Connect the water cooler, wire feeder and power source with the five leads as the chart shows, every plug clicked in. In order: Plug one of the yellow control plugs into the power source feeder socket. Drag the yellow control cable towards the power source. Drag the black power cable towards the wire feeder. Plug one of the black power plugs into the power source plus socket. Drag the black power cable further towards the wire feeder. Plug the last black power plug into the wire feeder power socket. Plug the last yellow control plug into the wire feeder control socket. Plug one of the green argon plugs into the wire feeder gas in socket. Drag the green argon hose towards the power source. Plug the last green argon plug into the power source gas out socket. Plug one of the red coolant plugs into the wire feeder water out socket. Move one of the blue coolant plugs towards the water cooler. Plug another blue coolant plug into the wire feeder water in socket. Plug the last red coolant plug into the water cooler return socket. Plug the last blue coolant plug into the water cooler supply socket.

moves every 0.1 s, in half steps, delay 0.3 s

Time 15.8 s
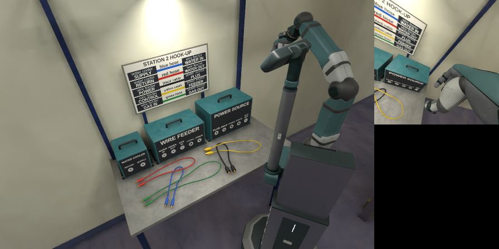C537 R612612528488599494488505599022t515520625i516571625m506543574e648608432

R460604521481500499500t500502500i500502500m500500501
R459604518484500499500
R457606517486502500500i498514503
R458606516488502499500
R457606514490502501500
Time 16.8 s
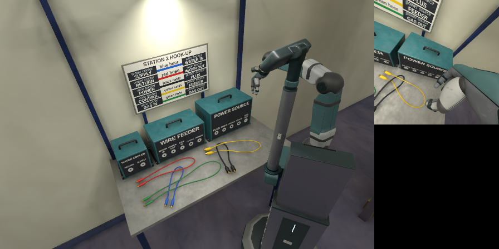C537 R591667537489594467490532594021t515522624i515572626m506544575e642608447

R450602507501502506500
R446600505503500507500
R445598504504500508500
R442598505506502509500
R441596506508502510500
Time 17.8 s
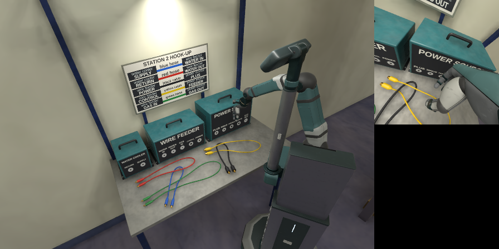C537 R562718540478593472488526596021t515522624i515572626m506544575e625616467

R418576501518500527500
R415570498522498529500
R415562494524498533500
R417556491523498534500
R438560492517498528500
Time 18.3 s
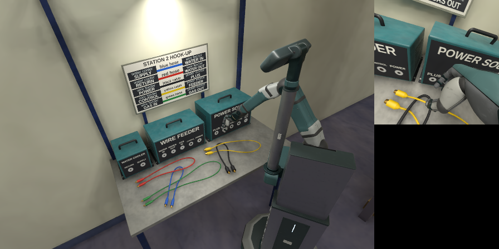C537 R541739541460590485483509598021t515522624i515572626m506544575e611626477

R462572496512498518500
R484582499
R494588498502500504500
R498566499
R500530500
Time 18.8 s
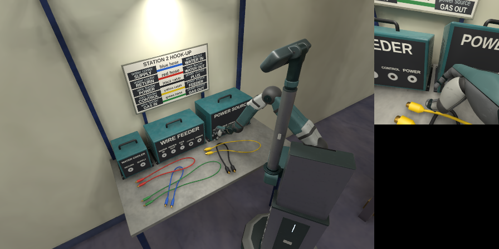C537 R527757540443582494481494598021t515522624i515572626m506544575e597641484

R502504501
hold
hold
hold
R483514496500498500500
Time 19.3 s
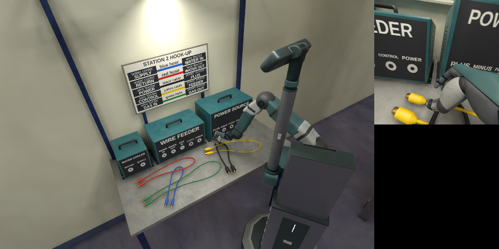C537 R527765539443582495481493598021t515522624i515572626m506544575e594648487

R466528490500494500500
R459538490500494500500
R463536490500494500500
R476534493
R486532496502498501500
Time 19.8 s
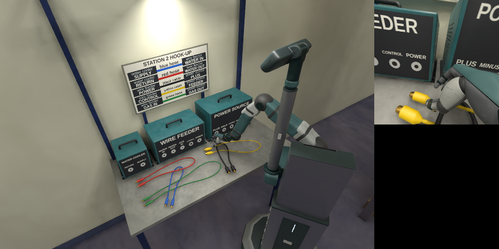C537 R522770538443582493478493597021t515522624i515572626m506544575e591653488

R494532498
R498528499
R501516498500500500500
Rt497498501
hold
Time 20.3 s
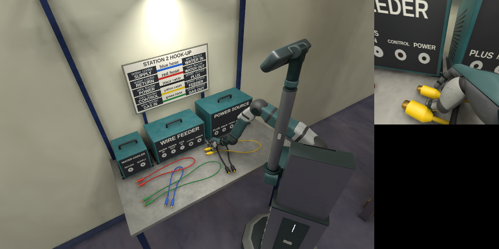C537 R518777537443581492476493597020t517523624i515572626m506544575e587660489

Rt496496502
Rt496500501i500494500
R501504503t497501501
R501500503t497503500i500494500
R501498503t497503500i500494500
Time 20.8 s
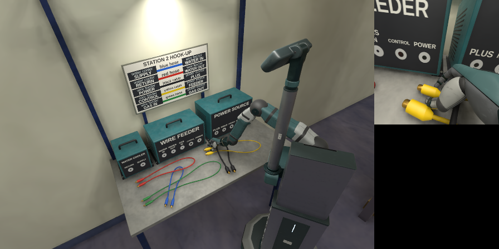C537 R518778536443581492476493597017t518526624i515571626m506544575e587660489

Rt498504500i500494500
R505500503t499504500i501493500
Rt499506499i501492498m500500499
Rt501520493i504480492m500500497
Rt502532487i505469485
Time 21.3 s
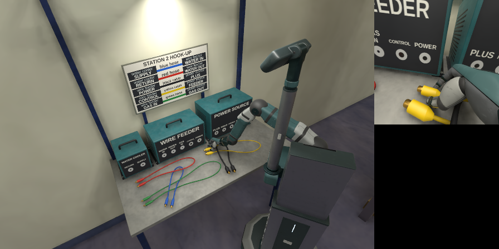C537 R518777537443582492476493597011t516528625i515563626m506544574e587659489

Rt502533486i505470485m500500497
Rt501525491i502477490m500500497
Rt501517495i501484494m500500497
R500496500t501515495i503485495m500500497
R502480501m500500497
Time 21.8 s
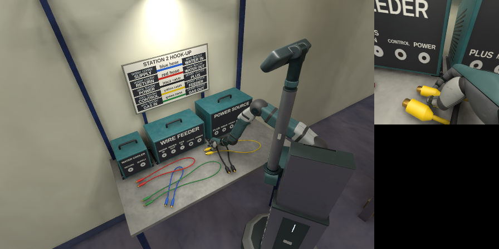C537 R518777537443582492476493597008t516529624i515561625m506544571e587659489

R506458502m500500497
R517436504500502500500
R523428506500504500500m500500497
R517452504t501518495i502483494m500500497
R506482502t501516495i502484494
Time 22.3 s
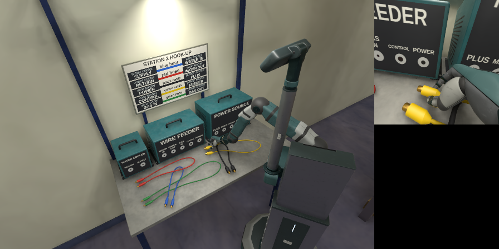C537 R519770537443582492477493597009t516529624i516562626m506544566e590653487

Rm500501498
Ri502485495
hold
R511484505494506501500
R528458516485518504500
